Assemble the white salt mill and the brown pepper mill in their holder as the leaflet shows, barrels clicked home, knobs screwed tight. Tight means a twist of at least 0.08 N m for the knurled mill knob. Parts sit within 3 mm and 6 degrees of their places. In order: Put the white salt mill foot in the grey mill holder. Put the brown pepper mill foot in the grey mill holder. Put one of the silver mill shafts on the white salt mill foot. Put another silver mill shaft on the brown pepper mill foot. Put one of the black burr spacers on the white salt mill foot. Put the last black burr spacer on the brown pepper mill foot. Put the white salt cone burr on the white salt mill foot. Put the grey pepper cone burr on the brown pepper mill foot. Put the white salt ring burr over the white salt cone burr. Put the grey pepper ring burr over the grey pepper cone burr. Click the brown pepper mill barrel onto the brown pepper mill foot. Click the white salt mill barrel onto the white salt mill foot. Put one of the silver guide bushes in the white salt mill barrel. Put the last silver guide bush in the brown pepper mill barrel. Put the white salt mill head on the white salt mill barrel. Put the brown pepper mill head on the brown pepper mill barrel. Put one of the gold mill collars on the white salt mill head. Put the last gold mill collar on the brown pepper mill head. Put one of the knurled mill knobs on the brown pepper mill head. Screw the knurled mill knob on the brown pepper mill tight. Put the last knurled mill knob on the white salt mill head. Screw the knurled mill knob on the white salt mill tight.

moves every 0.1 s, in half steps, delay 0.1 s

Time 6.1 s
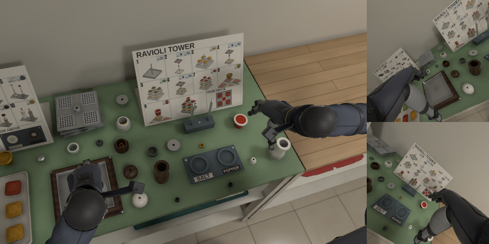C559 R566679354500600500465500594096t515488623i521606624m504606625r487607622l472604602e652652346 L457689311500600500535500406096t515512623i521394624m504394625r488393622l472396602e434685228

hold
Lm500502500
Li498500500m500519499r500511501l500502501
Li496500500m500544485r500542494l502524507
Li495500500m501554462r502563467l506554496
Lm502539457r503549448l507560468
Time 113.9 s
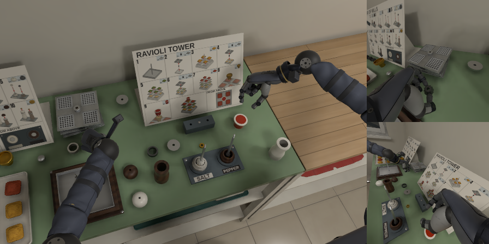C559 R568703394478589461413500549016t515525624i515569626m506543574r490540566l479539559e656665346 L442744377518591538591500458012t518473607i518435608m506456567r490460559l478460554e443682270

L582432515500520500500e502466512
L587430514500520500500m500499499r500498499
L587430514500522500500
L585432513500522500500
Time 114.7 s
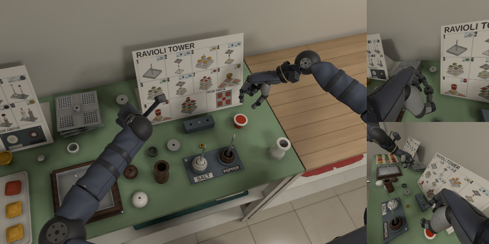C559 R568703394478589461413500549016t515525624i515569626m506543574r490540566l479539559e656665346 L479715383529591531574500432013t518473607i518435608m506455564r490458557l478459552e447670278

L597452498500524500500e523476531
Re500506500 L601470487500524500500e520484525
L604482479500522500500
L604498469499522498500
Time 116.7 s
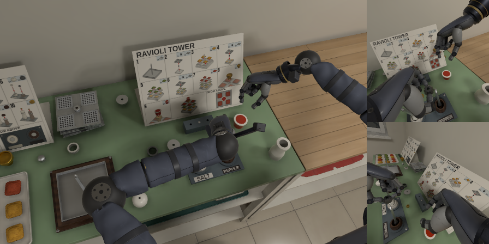C559 R568703394478589461413500549016t515525624i515569626m506543574r490540566l479539559e656666346 L550708365540591512530500405013t518473607i518435608m506455564r490458557l478459552e466666298

L520504509493504495500e513498510
L516504507496502495500
L510506502
L503508500
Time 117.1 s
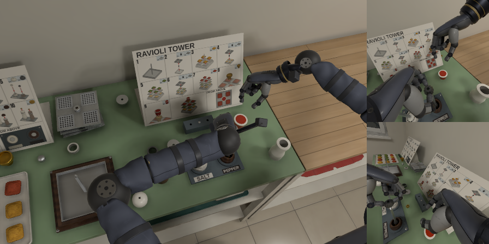C559 R568703394478589461413500549016t515525624i515569626m506543574r490540566l479539559e656665346 L554709366544590508527495404013t518473607i518435608m506455564r490458557l478459552e468667300

L499508498
L499510498
hold
L500502500
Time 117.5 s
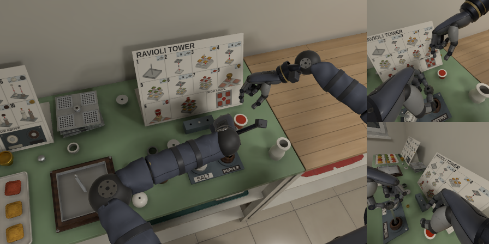C559 R568703394478589461413500549016t515525624i515569626m506543574r490540566l479539559e656665346 L554711366544589508527495404013t518473607i518435608m506455564r490458557l478459552e468668300

hold
Lt498498498
hold
L503506495501500502500
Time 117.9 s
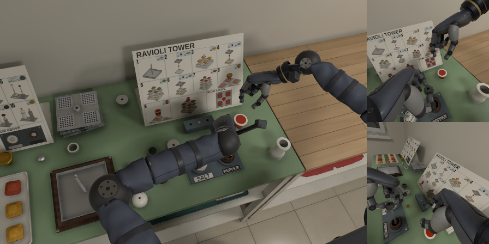C559 R568703394478589461413500549016t515525624i515569626m506543574r490540566l479539559e656665346 L554711366544589508527495404013t517473607i518435608m506455564r490458557l478459552e468668300

L506512492503500503500
L508514491
L506516492501502502500
L503516495
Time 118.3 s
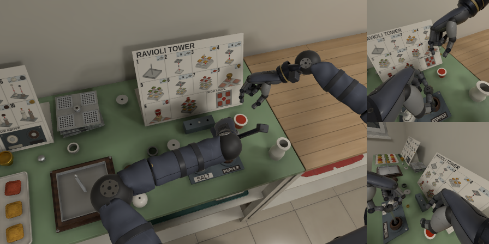C559 R568703394478589461413500549016t515525624i515569626m506543574r490540566l479539559e656665346 L556714365543590509527496404013t517473607i518435608m506455564r490458557l478459552e469669301

L502514499
hold
L500502500
hold
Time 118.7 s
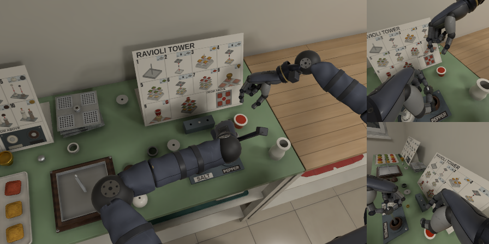C559 R568703394478589461413500549016t515525624i515569626m506543574r490540566l479539559e656665346 L556716365543590509527497404013t516473607i518435608m506455564r490458557l478459552e469671301

hold
L499512498
L499528498
L502544499e503520500
L500554500e506526501
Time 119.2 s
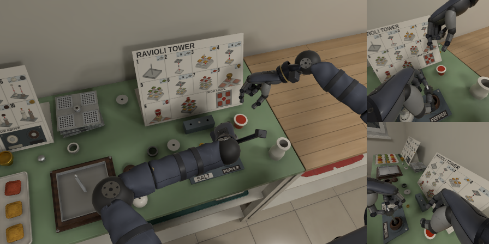C559 R568703394478589461413500549016t515525624i515569626m506543574r490540566l479539559e656665346 L556721365543590509527497404013t516473607i518435608m506455564r490458557l478459552e469673300

L500560500e504532499
L500562500e507534499
L500556500
L500548497
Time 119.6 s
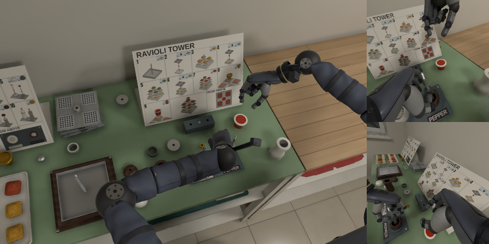C559 R568703394478589461413500549016t515525624i515569626m506543574r490540566l479539559e656665346 L556733365543590508527496404013t516473607i518435608m506455564r490458557l478459552e470679300

L500542497
L500536500
L498526501
L499518498
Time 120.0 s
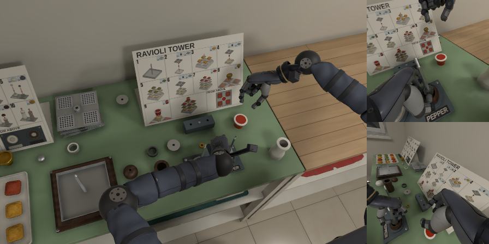C559 R568703394478589461413500549016t515525624i515569626m506543574r490540566l479539559e656665346 L556742365543590508527496404013t516473607i518435608m506455564r490458557l478459552e471686300

L499510498
Lt501498499
hold
hold
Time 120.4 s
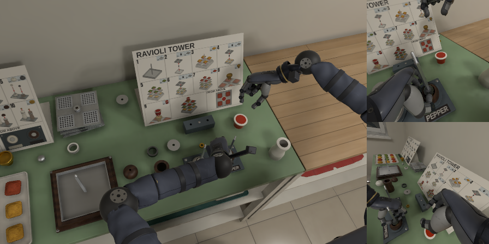C559 R568703394478589461413500549016t515525624i515569626m506543574r490540566l479539559e656665346 L556744364543590509527497404013t517473607i518435608m506455564r490458557l478459552e471687299

hold
L500498500
Lt499499499i500503499
Lt499500500i500501500
Lt500502500i500498500
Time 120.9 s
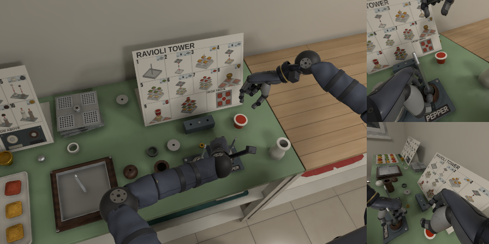C559 R568703394478589461413500549016t515525624i515569626m506543574r490540566l479539559e656665346 L556744365543590509527497404013t518473607i517435608m506455564r490458557l478459552e471687299

Lt500503500i500497500
Lt500505500i499494500m500500501r500500501l500500501
Lt499506500i499492500m500501505r500500503l500501504
Lm500501507r500500504l500501503
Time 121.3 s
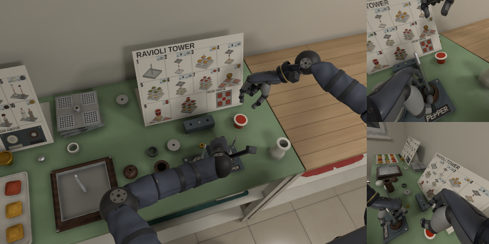C559 R568703394478589461413500549016t515525624i515569626m506543574r490540566l479539559e656665346 L556744365543590509527497404018t517477607i517432608m506455564r490458557l478459552e471687299

Lt500502499m500501507r500500504l500500503
Lm500500505r500503504l500500503
Lm500500503r500502504l500500502
L500494500r500501503l501500502
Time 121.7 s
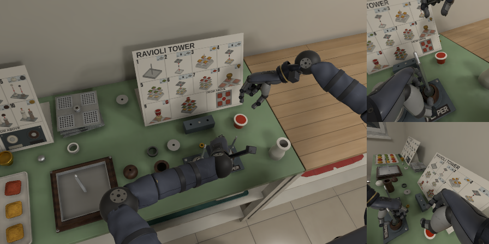C559 R568703394478589461413500549016t515525624i515569626m506543574r490540566l479539559e656665346 L556744365543590509527497404024t517481606i516426608m506457572r490459562l478460557e471687299

L499482498m500500501r500500502e497484503
L496466498e495474504
L494452499l500501501e491468502
L493440498e491462502
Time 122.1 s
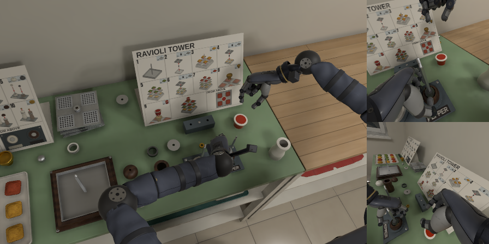C559 R568703394478589461413500549016t515525624i515569626m506543574r490540566l479539559e656665346 L556740364543590509527497404024t517481606i516426608m506457574r490460566l479460559e470684299

L490432498
L492434496500500500500
L492442496
L495462497
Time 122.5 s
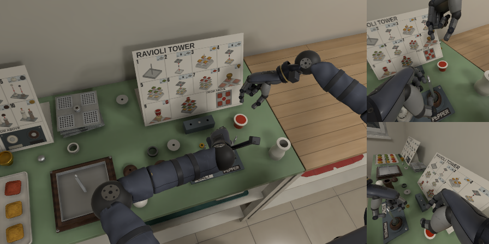C559 R568703394478589461413500549016t515525624i515569626m506543574r490540566l479539559e656665346 L554727364543590509527497404024t517481606i516426608m506457574r490460566l478461560e468676299

L497484500
hold
hold
Lt500500501i500499501
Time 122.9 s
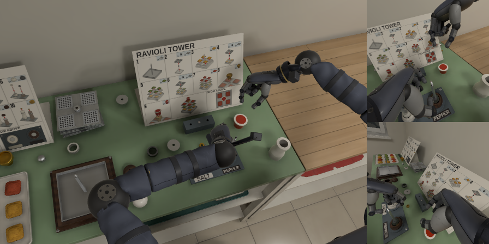C559 R568703394478589461413500549016t515525624i515569626m506543574r490540566l479539559e656665346 L553722364543590509527497404024t517481606i516426608m506457574r490460566l478461560e467674299

Lt500504509i498493510
Lt502514516i498481516
Lt499525515i499476513
Lt499526507i501482505
Lt498517501i501489500
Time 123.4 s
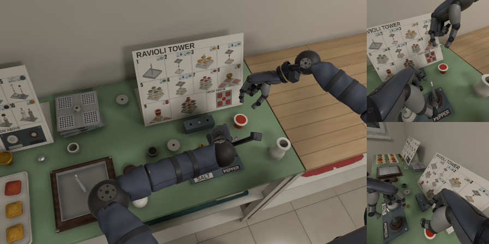C559 R568703394478589461413500549016t515525624i515569626m506543574r490540566l479539559e656665346 L553722364543590509527497404049t518495622i514405624m506457574r490460566l478461560e467674299

Lt499507499
Lt499502499
hold
L499488498500498500500t499488501i500508501
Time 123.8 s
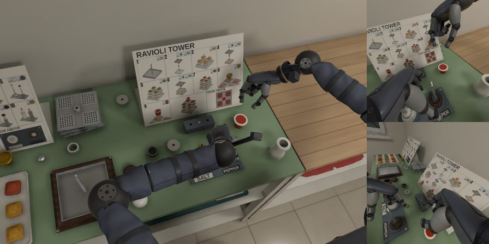C559 R568703394478589461413500549016t515525624i515569626m506543574r490540566l479539559e656665346 L553722364543590509527497404070t516512623i515396624m506457574r490460566l478461560e467674299

L497468500501492502500t500483501i500512501
L494444499501486502500t500484501i500511500e505460506
L493424498498482501500t500486500i500506498
L482412497498480501500t500493500i500508499
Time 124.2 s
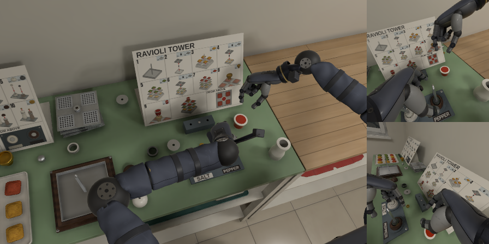C559 R568703394478589461413500549016t515525624i515569626m506543574r490540566l479539559e656665346 L552715364542590512532497405048t515496624i515409626m506457574r490460566l478461560e467670299

L463408496500476503500t500494500i500506500
L442422499500472503500i500507500
L426446498498470501500i500503500e475460476
L412472497498470501500t500494500i500507500m500500498r500500498l501500498
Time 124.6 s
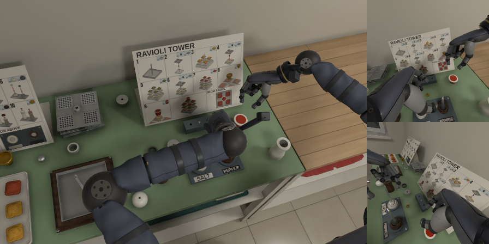C559 R568703394478589461413500549016t515525624i515569626m506543574r490540566l479539559e656666346 L545697364538591519549498413036t515488624i515417625m506457574r490460566l478461560e466659298

L401488499500472503500t500499500i500502500m500499500r499500500l501500500
L395496498500472503500t500495500i500507500m500500499r500500499l500500499
L392498498498474501500t500503500i500498500m500500501r500500501l500500501e453500453
L392500498498474501500e460498455
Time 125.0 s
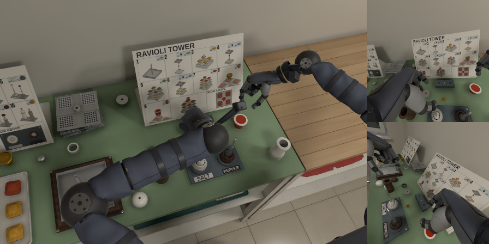C559 R568703394478589461413500549016t515525624i515569626m506543574r490540566l479539559e656665346 L524693363532591526567498426030t515484624i515422625m506456573r490460565l479461559e457657290

L393500500498474501500e463500455
L393500500500474503500e467500457
L393500500498474504500
L392498498497474503500
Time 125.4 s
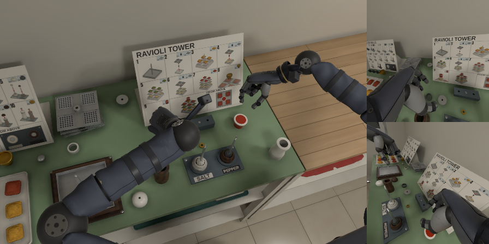C559 R568703394478589461413500549016t515525624i515569626m506543574r490540566l479539559e656665346 L500693363526592531580498440034t515487624i515420625m506456574r490460566l479461559e448657280

L392500498498474501500
L395502498500474503500
L395504498500474503500e484502471
L396512500498472501500e486502473
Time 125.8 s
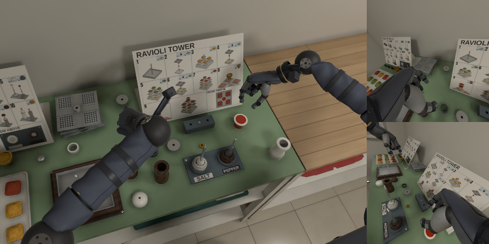C559 R568703394478589461413500549016t515525624i515569626m506543574r490540566l479539559e656665346 L477693363518592534590498457034t515487624i515420625m506456574r490460566l479461559e443658271

L399526500498472501500e489510480
L405544501500472503500e491520486
L412558500500472503500e493522488
L419570499498474501500
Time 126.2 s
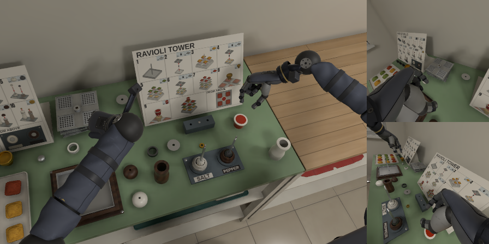C559 R568703394478589461413500549016t515525624i515569626m506543574r490540566l479539559e656665346 L454698363510593536597499476034t515487624i515420625m506456574r490460566l479461559e440661267

L426576498498474501500
L430580500498474501500
L430580500498474501500
L432578499498474501500e508530516
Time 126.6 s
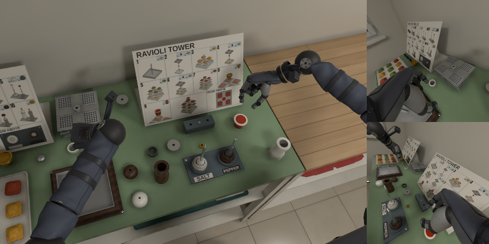C559 R568703394478589461413500549016t515525624i515569626m506543574r490540566l479539559e656665346 L437715363502593536600499496034t515487624i515420625m506456574r490460566l479461559e440667267

L435578499498476501500e511528520
L440570500501478502500e512526524
L448560499501480502500
L459548500498484501500
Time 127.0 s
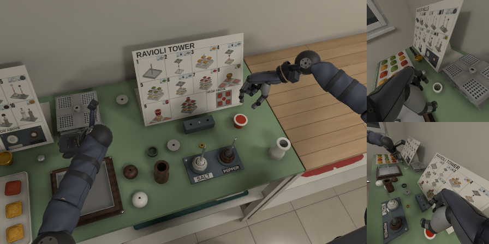C559 R568703394478589461413500549016t515525624i515569626m506543574r490540566l479539559e656665346 L423731363496594535599500514034t515487624i515420625m506456574r490460566l479461559e442673270

L469536500498488501500
L482522500500492500500
L492508499
hold
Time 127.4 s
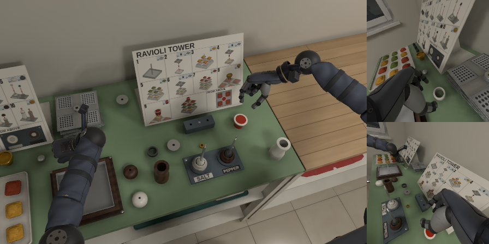C559 R568703394478589461413500549016t515525624i515569626m506543574r490540566l479539559e656665346 L415740363492594533597500523034t515487624i515420625m506456574r490460566l479461559e444678274

hold
L499512508
L497524518
L498530523
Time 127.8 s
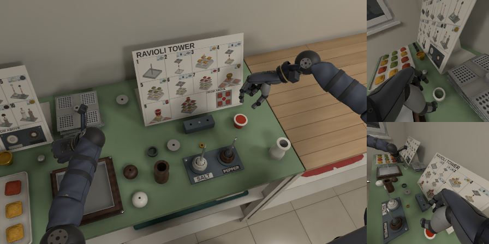C559 R568703394478589461413500549016t515525624i515569626m506543574r490540566l479539559e656665346 L415741364492594534597500523034t515487624i515420625m506456574r490460566l479461559e445678275

L497528521
L497528515
L498524510
L498520504
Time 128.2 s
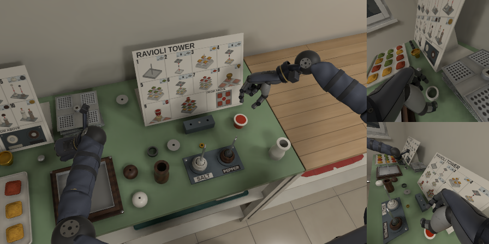C559 R568703394478589461413500549016t515525624i515569626m506543574r490540566l479539559e656665346 L414747368492594533597500523034t515487624i515420625m506456574r490460566l479461559e449682280

L500516500
L500508500
L500502500
hold
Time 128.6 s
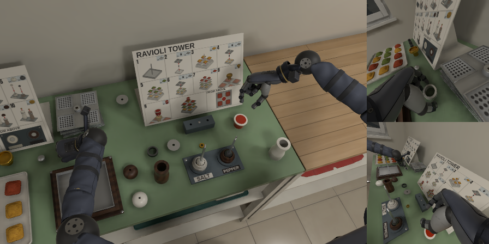C559 R568703394478589461413500549016t515525624i515569626m506543574r490540566l479539559e656665346 L414751369492594533597500523034t515487624i515420625m506456574r490460566l479461559e450684281

hold
Lt500495500i500504500
Li500505500
Lt500495500i500505500
Lt500496500i500504500
Lt500496500i500505500
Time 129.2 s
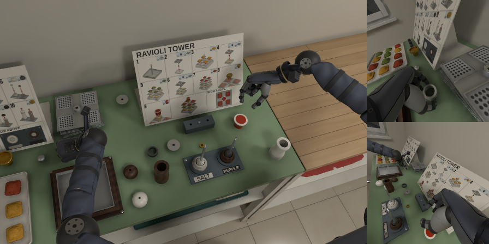C559 R568703394478589461413500549016t515525624i515569626m506543574r490540566l479539559e656665346 L414751369492594534597500523027t515483624i515424625m506456574r490460566l479461559e450684281

hold
Lt499500500i500499500
Lt499496499i500503499
Lt500492499i501508499m500500497r500499498l500499498
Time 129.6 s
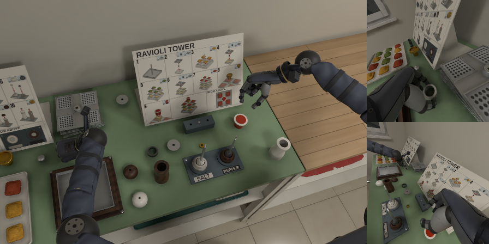C559 R568703394478589461413500549016t515525624i515569626m506543574r490540566l479539559e656665346 L414751369492594534597500523024t515481624i515426625m506456574r490460566l479461559e450684281

Lt501489498i501511498r500500497l501500497
L500498500m500500497r500500497l501500497
L500486500t501488498i501511498m500500497r500500497l501500498
L503472500498502501500m500500497r500500497l500500498
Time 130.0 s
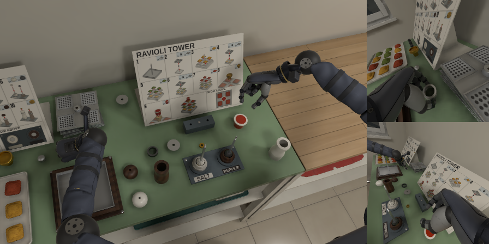C559 R568703394478589461413500549016t515525624i515569626m506543574r490540566l479539559e656665346 L414750369492594533597500523022t515479624i515428625m506456571r490460563l479461556e450684281

L510460497498504501500m500500497r500500497l500500498e487474487
L522454492500508500500t501489498m500500497r500500497l500500498e479470478
L541448487500514500500e473468468
L557446481500520500500m500500497r500499497l500499498
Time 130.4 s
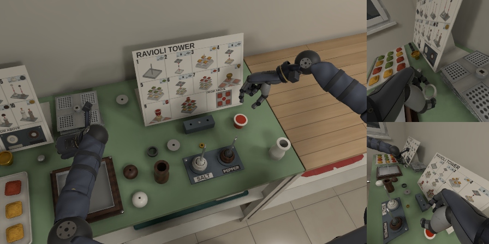C559 R568703394478589460413500549016t515525624i515569626m506543574r490540566l479539559e656665346 L418742368493594534598500519022t515479624i515428625m506456567r490460559l479460554e448679278

L569442480500526500500
L575436477500528500500
L579434476499528498500m500499498r499499499l500499499
L581434475499530498500
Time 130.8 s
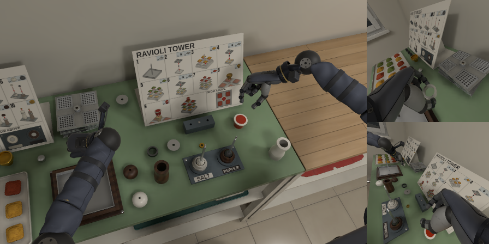C559 R568703394478589460413500549016t515525624i515569626m506543574r490540566l479539559e656665346 L433729363499594534600501500022t515479624i515428625m506456564r490459557l478460552e442673270

L581434475499530498500e484466471
L579434476499530498500r500498499l500499499
L580434478499530498500
L580436478500530500500
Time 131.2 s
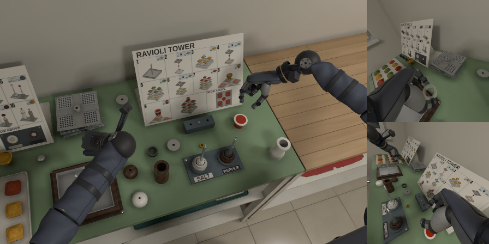C559 R568703394478589460413500549016t515525624i515569626m506543574r490540566l479539559e656665346 L450714358507594533598501478022t515479624i515428625m506455563r490457556l478458551e438667263

L580436478500528500500
L580434478499528498500
L583436478499532498500e503470500
L584442480499532498500e503466500
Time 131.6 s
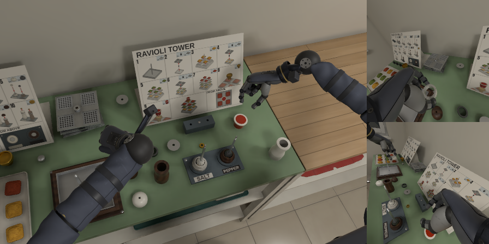C559 R568703394478589460413500549016t515525624i515569626m506543574r490540566l479539559e656665346 L468700353514594531591501458022t515479624i515428625m506455563r490457556l478458551e438662261

L589456486499532498500
L595470492500532500500
L599488501500530500500
L602504507499530498500
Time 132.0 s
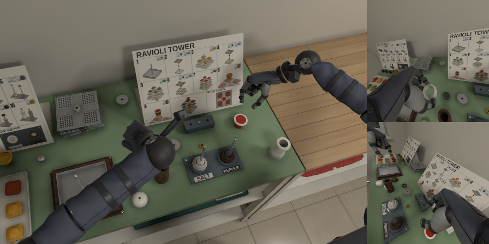C559 R568703394478589461413500549016t515525624i515569626m506543574r490540566l479539559e656665346 L488692350520594527578501438022t515479624i515428625m506455563r490457556l478458551e440657264

L604518513499530498500e530498556
L602524514502528499500e533500556
L601526516502528499500e537506558
L598528515499528498500e539510556
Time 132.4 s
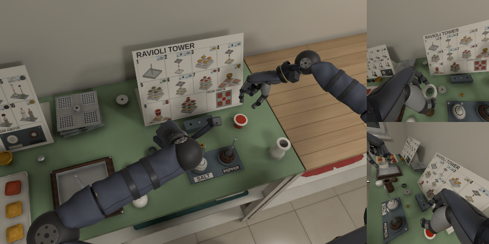C559 R568703394478589461413500549016t515525624i515569626m506543574r490540566l479539559e656665346 L511696353526594522563501422022t515479624i515428625m506455563r490457556l478458551e446656276

L590536514499526498500
L577546512502522499500
L545570507502514499500
L514592501e506552511
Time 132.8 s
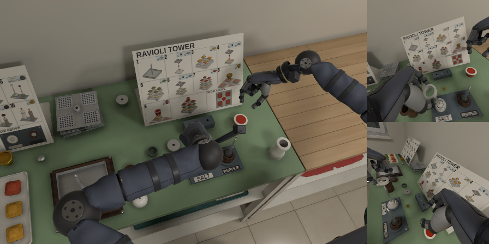C559 R568703394478589461413500549016t515525624i515569626m506543574r490540566l479539559e656665346 L529705356530594516548500412022t515479624i515428625m506455563r490457556l478458551e454660287

Re498496501 L499596498e501550502
L497588497e504546502
L499576498e503542500
L500562500
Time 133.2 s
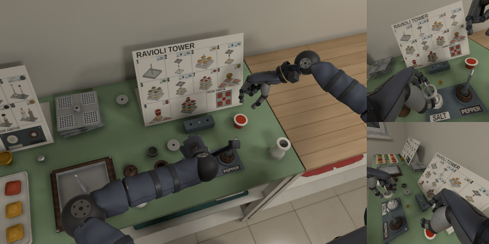C559 R568703394478589461413500549016t515525624i515569626m506543574r490540566l479539559e656665346 L530725355530594516547500412022t515479624i515428625m506455563r490457556l478458551e455671289

L498548501
L500534500
L499518498
hold
